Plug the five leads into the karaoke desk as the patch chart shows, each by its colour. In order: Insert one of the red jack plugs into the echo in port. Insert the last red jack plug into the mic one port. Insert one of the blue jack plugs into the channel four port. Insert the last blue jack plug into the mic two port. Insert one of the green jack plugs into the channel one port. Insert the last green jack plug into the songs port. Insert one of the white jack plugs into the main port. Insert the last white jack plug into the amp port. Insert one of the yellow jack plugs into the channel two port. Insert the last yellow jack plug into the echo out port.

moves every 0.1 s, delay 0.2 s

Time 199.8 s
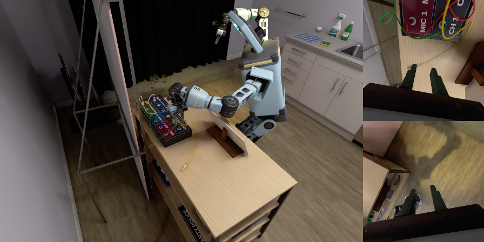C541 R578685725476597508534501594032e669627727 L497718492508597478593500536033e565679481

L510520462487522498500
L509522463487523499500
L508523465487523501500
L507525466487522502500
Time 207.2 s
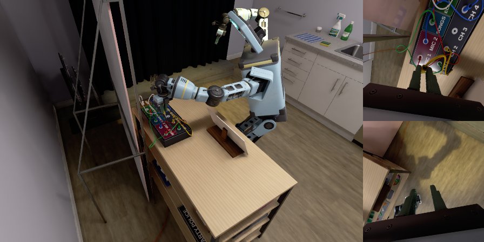C541 R578685725476597508534501594032e669627727 L470710516498600503578500563013e547675503

L469497548510477513500
L469497547509478514500
L469498548508478514500
L468498547506478515500
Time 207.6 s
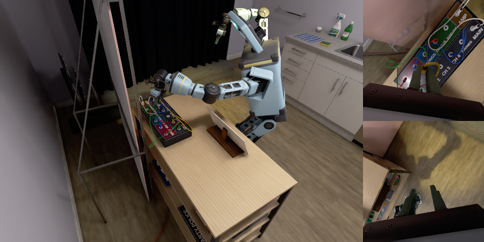C541 R579685725476597508534501594032e669627727 L458709537478597513552500585013e543676510

L468498546505479515500
L469501545504479515500
L472506541503479515500
L475516535501479515500
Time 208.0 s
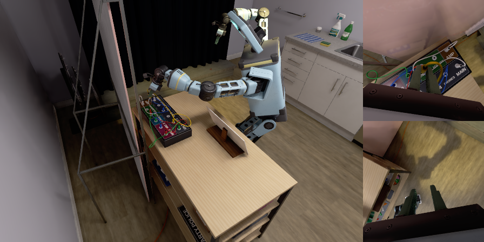C541 R578685725476597508534501594032e669627727 L444708558454588510522500598013e539678520

L480526527500481514500e493511529
L486537518499485511500e496515523
L492543510499489508500
L496546504500493504500
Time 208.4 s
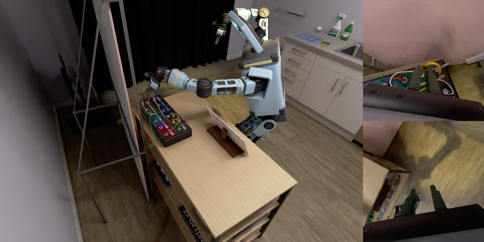C541 R578685725476597508534501594032e669627727 L434717572436577495492500600013e535682534

L499540500500497502500
L500529500
L501518500
L500508500
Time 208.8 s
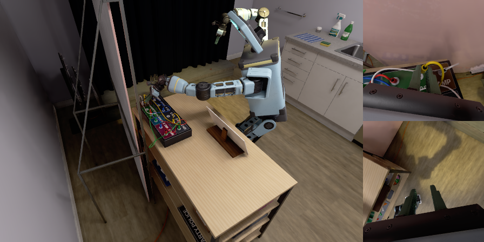C541 R578685725476597508534501594032e669627727 L433735574433573488483500599013e535691539

hold
hold
L501500500
hold
hold
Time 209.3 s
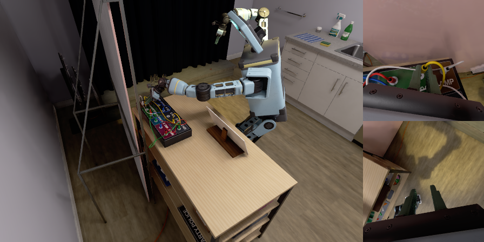C541 R578685725476597508534501594032e669627727 L432738574433573488483500599013e536693540

L501502500
L502505500
L503507500
L502508500
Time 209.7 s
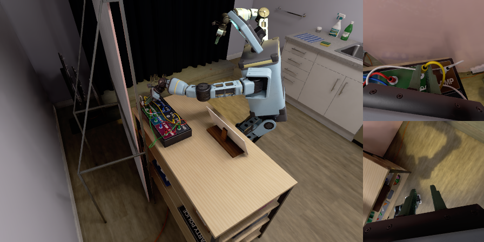C541 R578685725476597508534501594032e669627727 L433738574433573488483500599013e536693539

L501507501
L500506501
L500506500
L500506500
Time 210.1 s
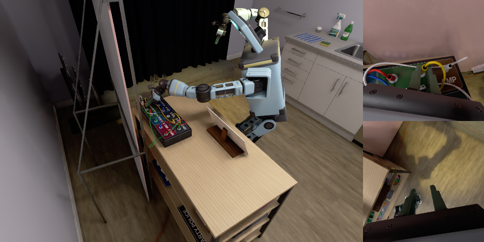C541 R578685725476597508534501594032e669627727 L434742574433573488483500599013e536695539

L500504500
L501503500
hold
hold
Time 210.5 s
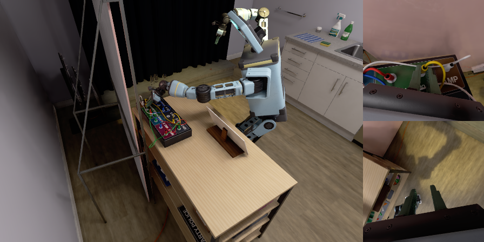C541 R578685725476597508534501594032e669627727 L433744574433573488483500599013e536696539

hold
L501503500
L501505500
L501507500
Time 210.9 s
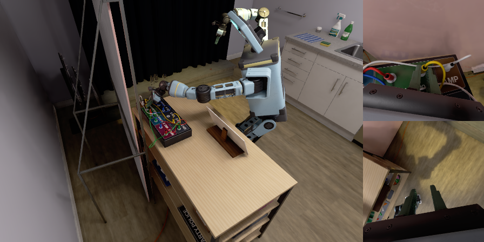C541 R578685725476597508534501594032e669627727 L434744574432573488483500599013e536696539

L500508500
L501510500
L501510500
L501511500
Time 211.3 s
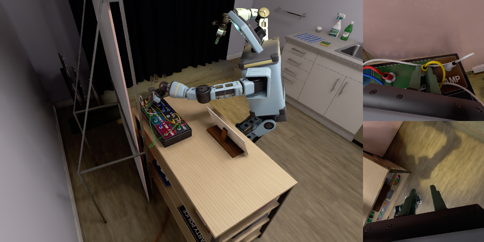C541 R579685725476597508534501594032e669627727 L433747574432573488483500599013e536697540

L501514500
L500516500
L501518500
L501515500
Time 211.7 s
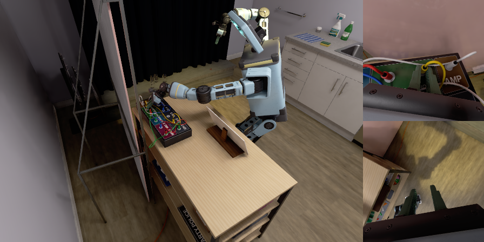C541 R579685725476597508534501594032e669627727 L434748574431572488483500599013e536698540

L501514500
hold
hold
L501516500
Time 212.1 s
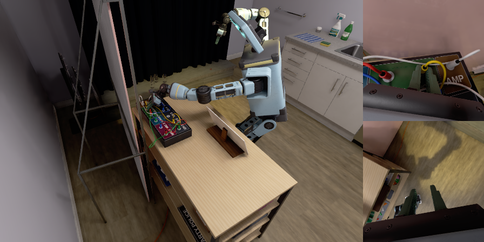C541 R579685725476597508534501594032e669627727 L434750574431572488483499598013e537699541

L501518500
hold
L501517500
L501510500e499498502
L501504500
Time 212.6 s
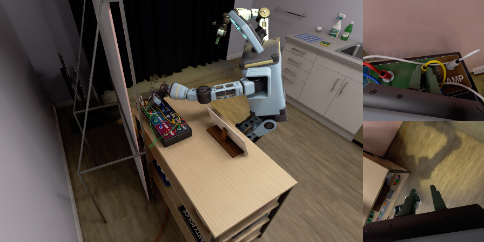C541 R579685725475597508534501594032e669627727 L434750574431571488482499598013e537700541

L501501500
L501499501
hold
hold
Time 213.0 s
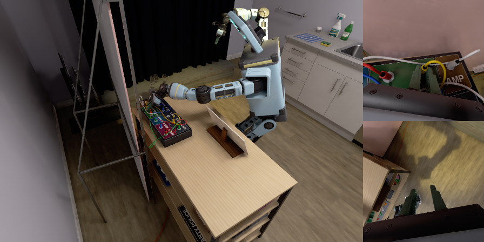C541 R578685725476597508534501594032e669627727 L433750574432572488483500599013e536698540

hold
hold
L501499501500500499520
hold
L501499500500500500500
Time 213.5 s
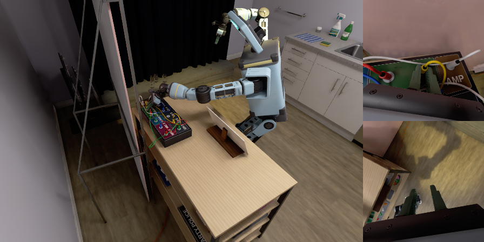C541 R578684725476597508534501594032e669627727 L433750574432573488483500599013e536698541

hold
L501499500
L504495501
L508487501
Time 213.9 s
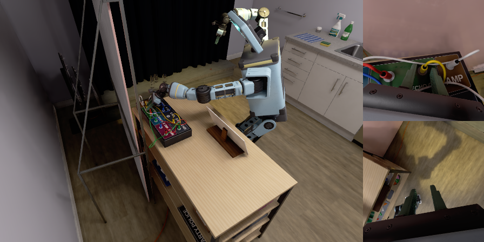C541 R578685725476597508534501594032e669627727 L434749574433573488483500599033e536698541

L513478502
L513468502
L512460502
L509454502500500499500e499477490
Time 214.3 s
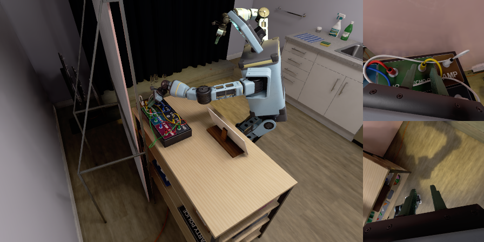C541 R578685725476597508534501594032e669627727 L438741575432573488483500599033e536696535

L506450502501500498500e499474494
L507451502501499496500e499475499
L514455503501499493500e499477501
L520460504502500490500e499478502
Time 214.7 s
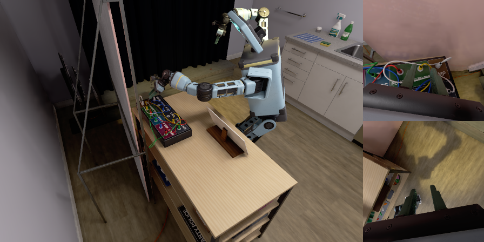C541 R578685725476597508534501594032e669627727 L442721575434574489483500599033e536686530

L523468504502500488500
L521478504502500489500
L515486503501500492500
L509492502501500495500
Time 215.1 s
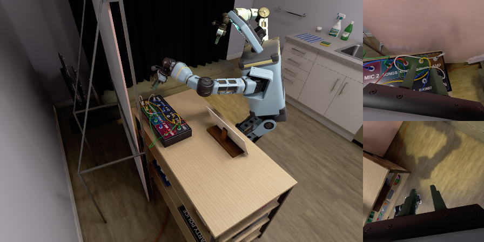C541 R579684725476597508534501594032e669627727 L451705577445583491483500599033e536677530

hold
hold
hold
hold
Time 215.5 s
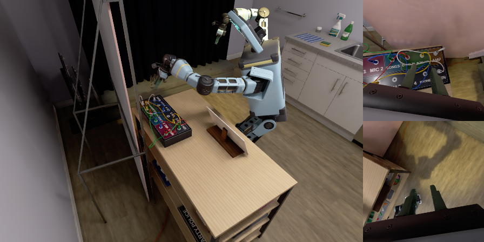C541 R578685725476597508534501594032e669627727 L454702577451587492483500599033e536675531

hold
hold
L499500500
hold
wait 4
